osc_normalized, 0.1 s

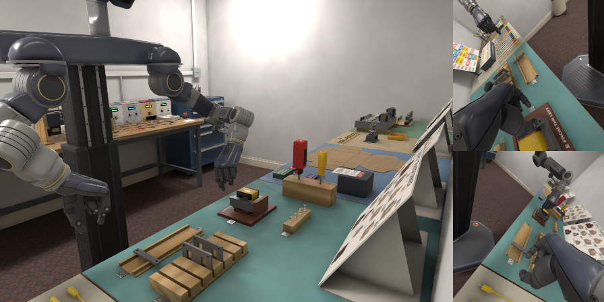R 331 -253 163, 0 4 -100, 0 100 4, 15, tips 15 26 124, 16 68 126, 6 44 74, -10 40 66, -21 39 59. L 351 214 109, 7 11 -99, -2 99 11, 15, tips 15 -25 124, 15 -68 125, 6 -44 74, -10 -41 65, -22 -40 58. Base. Camera 934 -541 479, -59 77 -25, 79 61 -2

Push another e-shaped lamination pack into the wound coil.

[0.000, 0.000, 0.000, 0.000, 0.000, 0.000, 0.68, 0.000, 0.000, 0.000, 0.000, 0.000, 0.000, 0.000, 0.000, 0.000, 0.000, 0.000, 0.000, 0.000, 0.000, 0.000, 0.001, -0.068, 0.027, 0.000, 0.000, 0.000, 0.68, 0.000, 0.000, 0.000, 0.000, 0.000, 0.000, 0.000, 0.000, 0.000, 0.000, 0.006, 0.004, 0.000, 0.000, 0.000, 0.000, 0.000, 0.000]
